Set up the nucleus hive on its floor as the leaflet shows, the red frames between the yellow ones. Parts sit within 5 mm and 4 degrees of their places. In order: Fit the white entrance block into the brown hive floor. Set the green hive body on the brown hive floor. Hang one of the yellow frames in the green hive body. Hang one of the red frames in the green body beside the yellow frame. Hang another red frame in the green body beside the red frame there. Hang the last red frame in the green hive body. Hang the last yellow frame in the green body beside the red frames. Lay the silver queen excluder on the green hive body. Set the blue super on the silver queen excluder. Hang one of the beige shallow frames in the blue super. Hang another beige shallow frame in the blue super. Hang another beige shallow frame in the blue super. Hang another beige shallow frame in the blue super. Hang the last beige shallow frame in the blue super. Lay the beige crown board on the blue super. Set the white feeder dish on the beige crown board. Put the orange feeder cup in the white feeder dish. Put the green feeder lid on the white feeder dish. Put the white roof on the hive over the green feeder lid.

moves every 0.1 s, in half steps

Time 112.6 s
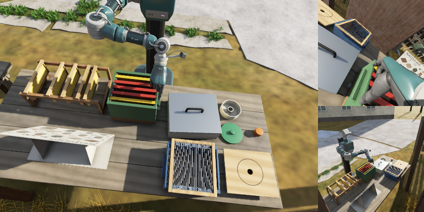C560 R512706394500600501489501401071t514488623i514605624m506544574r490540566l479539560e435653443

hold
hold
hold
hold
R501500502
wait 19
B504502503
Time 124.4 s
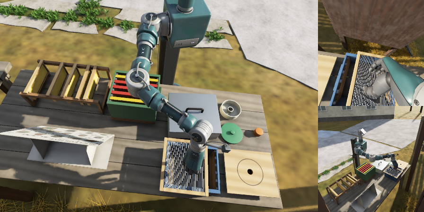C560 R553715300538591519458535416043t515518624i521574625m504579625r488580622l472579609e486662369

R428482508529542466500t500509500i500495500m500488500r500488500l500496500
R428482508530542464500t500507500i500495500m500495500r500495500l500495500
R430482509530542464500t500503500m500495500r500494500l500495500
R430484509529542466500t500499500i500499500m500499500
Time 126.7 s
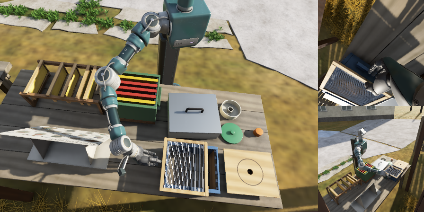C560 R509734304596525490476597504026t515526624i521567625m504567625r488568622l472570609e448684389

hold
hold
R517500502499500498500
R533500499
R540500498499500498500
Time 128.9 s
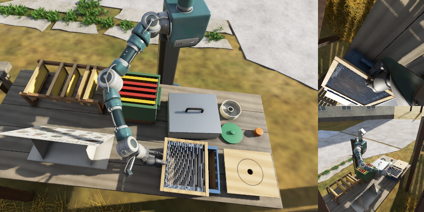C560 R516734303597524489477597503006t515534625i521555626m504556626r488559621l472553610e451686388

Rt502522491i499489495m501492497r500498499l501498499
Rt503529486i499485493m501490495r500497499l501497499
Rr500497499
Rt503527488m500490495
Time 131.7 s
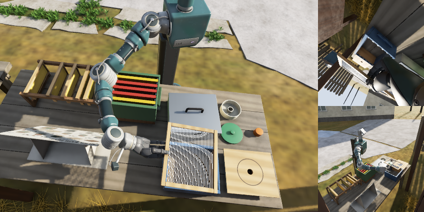C560 R515691304597481489519598499002t516536624i520554624m504553625r488554620l473550609e444680391

R501496504 B491513482
B486521471
B481528462
B476535453
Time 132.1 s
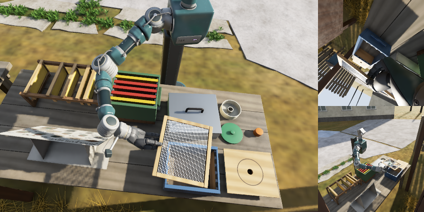C560 R508691314596481481519598497002t516536624i520554624m504553625r488554620l473550609e444680405

B472540445
B469546438
B467551432
B465556426
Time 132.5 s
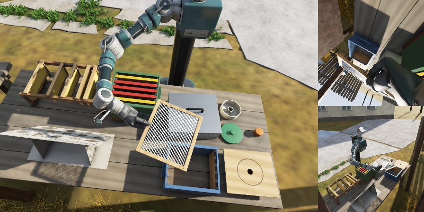C560 R495691338591481464518598494002t516536624i520554624m504553625r488554620l473550609e449680436

B463559421
B461561418
B460563415
B460564414
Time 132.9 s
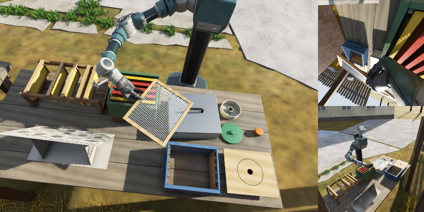C560 R486691371580481444516598489002t516536624i520554624m504553625r488554620l473550609e463680477

Rt501530486m501494498r500499500 B460564414
B461563417
B462561419
B463558422
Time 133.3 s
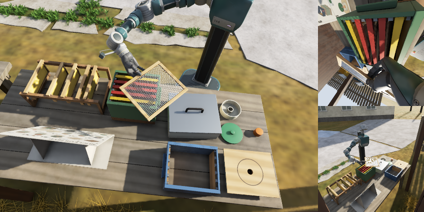C560 R485691405565481426513598486003t515536624i520554624m505554625r488553620l473550609e488680514

B465554426
B468550433
B471545440
R503498497499500498500 B474539447
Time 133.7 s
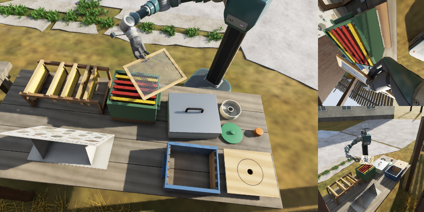C560 R489691432550481415511598484003t515536624i520554624m505554625r488553620l473550609e514680539

B477533455
R501498502 B482526464
B486519473
B492511483
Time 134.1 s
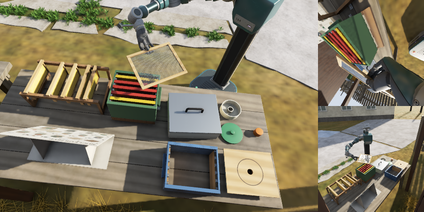C560 R493691446541480411509598483003t515536624i520554624m505554625r488553620l473550609e531680551

B496505493
hold
Ri500488495m500494498r500498499
hold
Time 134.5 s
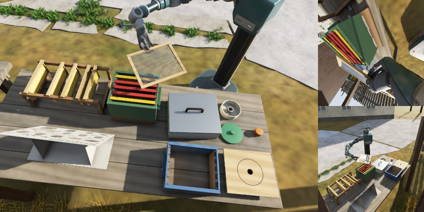C560 R493691446541480411509598483003t515536624i520554624m505554626r488553620l473550609e532680552

hold
hold
hold
hold
R495498488500510500500
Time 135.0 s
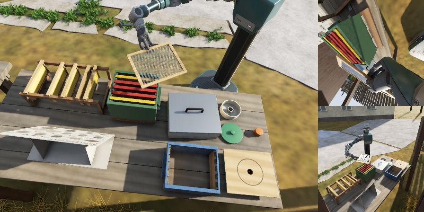C560 R494691447541480411509598483003t515536624i520554624m504554626r488553620l473550609e532680553

R487500475500522500500
R478502464498532501500
R474502459498536501500
R473500458500538500500t503530486i500488496
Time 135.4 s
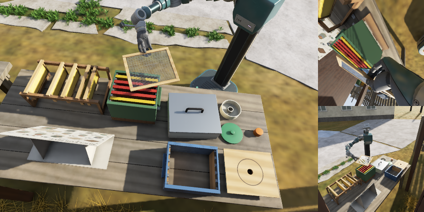C560 R488692440523481405505598482003t515536624i520554624m504554626r488553620l473550609e533681553

R473500455500540500500
R473506455500540500500
R475512458498536501500
R484520472498524501500
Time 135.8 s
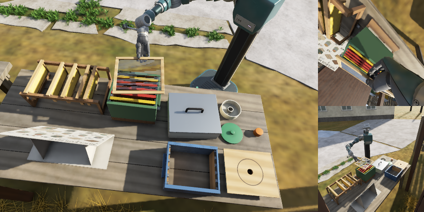C560 R481694431497482402500598482003t515536624i521554625m504554626r488553620l473550609e532681550

R493526485498514501500
R499520496
hold
hold
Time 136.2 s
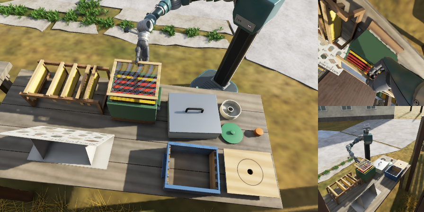C560 R479698429491482402499598482003t515536624i521554625m504554626r488553620l473550609e532682549

hold
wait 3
R504496499
hold
hold
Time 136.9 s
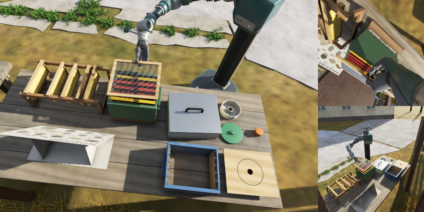C560 R480698429491482402499598482003t515536624i521554625m504554626r488553620l473550609e532682548

R504498499
R504500499
R503512500498502501500
R501524502501502502500
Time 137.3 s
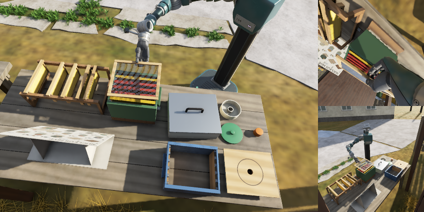C560 R479699429490482402498598482003t515536624i521554625m504554626r488553620l473550609e532682548

R503534503506502501500
R504536502510502499500e499496496
R504536502514502498500e495492488
R501534502519500497500
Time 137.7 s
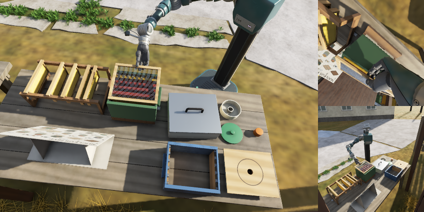C560 R479707429489490401499600490003t515536624i522554625m504554626r487553620l473550609e532682548

R503528500519500497500
R503522500514500498500
hold
R504504502
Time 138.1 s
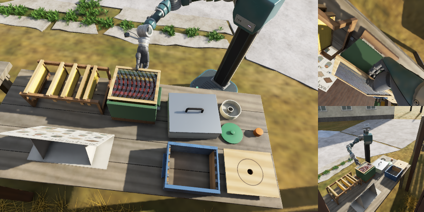C560 R479712429490499401500600499002t515537624i522554626m504555627r487554621l473551609e532681545

hold
R503498500502500499500
hold
hold
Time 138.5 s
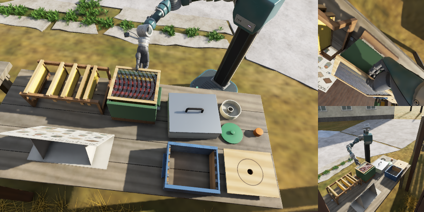C560 R479712429490499401500600499002t515537624i522554626m504555627r487555621l473551609e532680545

Rt502522491i499490496m500494498
Rt501508498i500497499m500498499r500499500
Rt500499500i500501500m500501500r500501500l500501500
Rt500499500i500502500
Rt500499500i500502500m500502500r500502500l499502500
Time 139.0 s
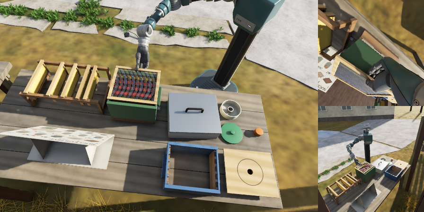C560 R479712429490499401500600499005t515535624i522556626m504556627r487556621l473551609e532680545

Rt500498500i500502500m500502500r500503500l500503500
Rt500495499i500506499m500507499r500506500l499507500
Rt500492500i500510499m500512499r500509500l500511500
Rt500495500i499509499m500509498
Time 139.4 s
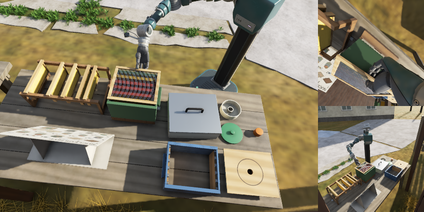C560 R479712429490499401500600499016t515531624i522562625m504563626r487562621l472558609e532680545

Ri499504500m500504499r500504500l500508500
R504498502m500499500l500506500
R506498516m500498500
R507496530
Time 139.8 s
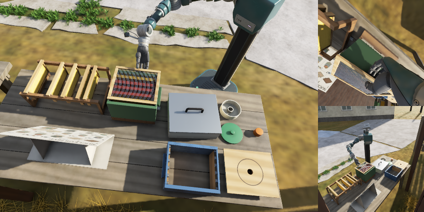C560 R480712430490499401501600499023t515528624i521566625m504566625r487566621l472567609e532680546

R506484529
R506472516
R505474496
R502486483
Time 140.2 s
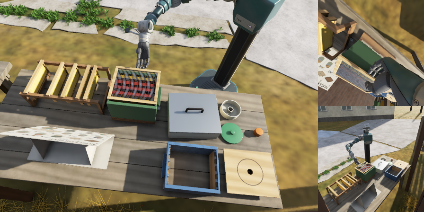C560 R480708434490499401500600499022t515528624i521566625m504566625r487566621l472568609e532679550

R502496475
R501498476
R503498485
hold
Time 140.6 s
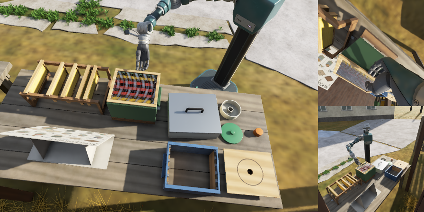C560 R480708429490499401501600499022t515528624i521566625m504566625r487566621l472568609e531679546

Ri500499501
hold
hold
hold
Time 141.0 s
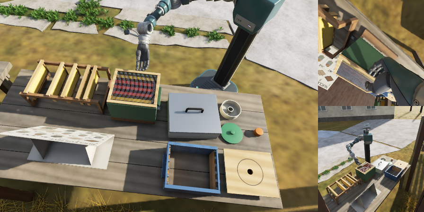C560 R480708429490499401501600499022t515528624i521565626m504566625r487566621l472568609e531679546

R502498496i500500499
R501498492
hold
Ri500501500
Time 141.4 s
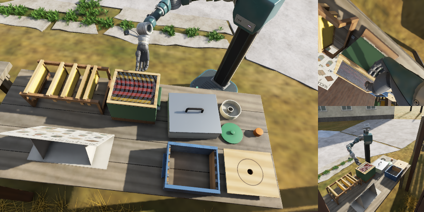C560 R479708428490499401501600499022t515528624i521565625m504566625r487566621l472568609e531679545

hold
hold
R507484520t500494500i500507500m500506500r500507500l500507500
R508466538t500493500m500507500
R505428535
